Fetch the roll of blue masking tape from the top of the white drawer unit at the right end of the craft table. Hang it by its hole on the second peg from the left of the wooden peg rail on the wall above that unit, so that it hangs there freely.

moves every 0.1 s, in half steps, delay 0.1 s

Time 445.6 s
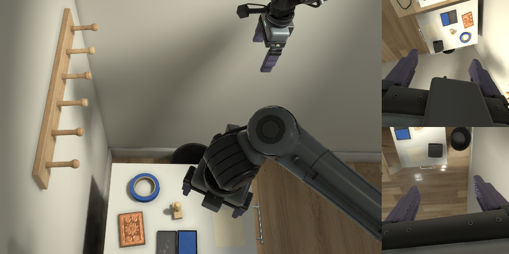C559 R558724443491600499489500599094e638643456 L520703330496599510408492540094e590641283

hold
B501499504
B503497513
B507495526
B510493538
B513490549
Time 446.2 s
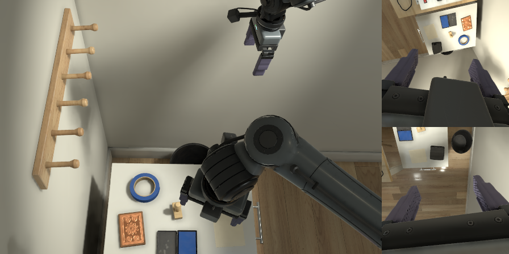C559 R550724438491600498483500599094e631643456 L518703324496599510406492534094e590641281

B516488559
B518487566
B519487571
B520486574
B520486574
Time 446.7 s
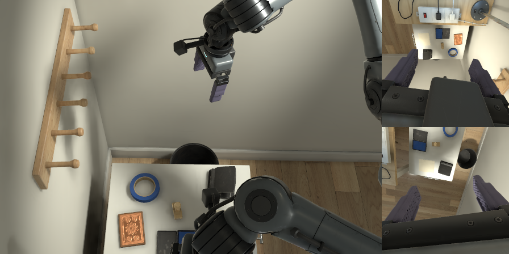C559 R514724410492600496457500590094e585643449 L514703291493599509401492508094e595641269

B520486572
B519487568
B517488562
B514490554
B511492543
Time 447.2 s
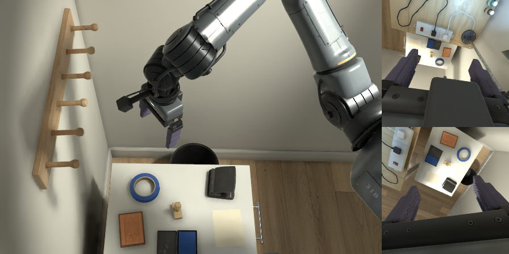C559 R488724377493600494436500577094e547643432 L517703262491599507402492483094e602641261

B508494532
B505496519
B502498507
hold
hold
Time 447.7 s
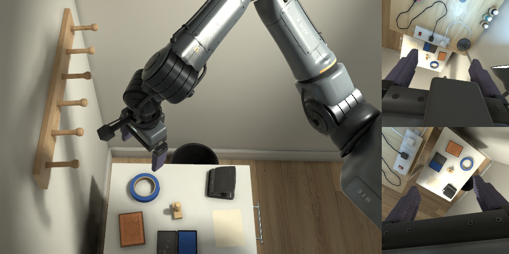C559 R483724367494600494431500572094e538643426 L520703254491599506403492476094e604641259

hold
hold
R501524504500504502460
R502552512498508502460
R505576521499512504460
R505590530499516508500
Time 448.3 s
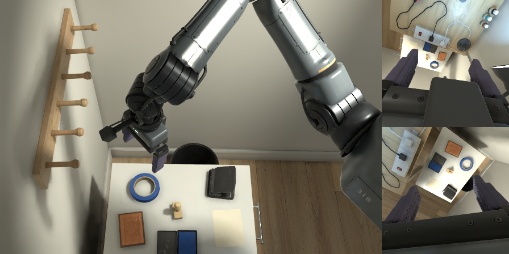C559 R483732369492599493434500575090e536649430 L520703254491599506403492476094e604641259

R506600536499518508460
R508602537497520509469
R506600540498522510500
R506598541498522510500
R504598542500524510500
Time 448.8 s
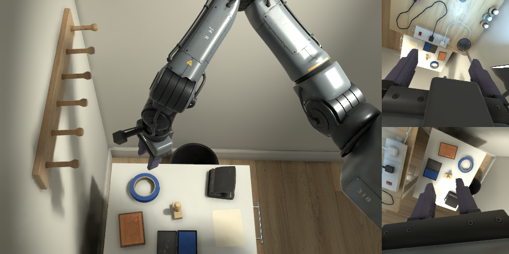C559 R485759379483598494450496586037e535667442 L520703254491599506403492476094e604641259

R504598542500526510500
R504598542498526512500
R505598544498526512500
R505598544498526512500
R503598544498528512500
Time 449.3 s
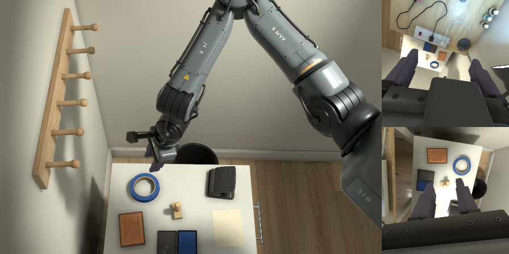C559 R486787391472596498473494596037e534677445 L520703254491599506403492476094e604641259

R503598542498528512500
R501598542498526512500
R501598542498526510500
R501598542498526510500
R501598542498526512500
